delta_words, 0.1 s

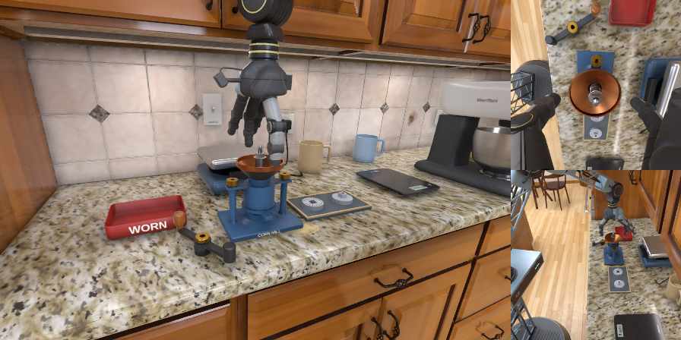R 13 125 550, -2 100 2, -36 -3 93, 126, tips 0 -76 176, 30 125 157, 0 74 178, -30 124 157. Camera 1234, 0 31 95, 100 -2 0

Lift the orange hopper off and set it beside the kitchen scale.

R right 1 down 15 open 1t500500500i500500500m500500500r500499500
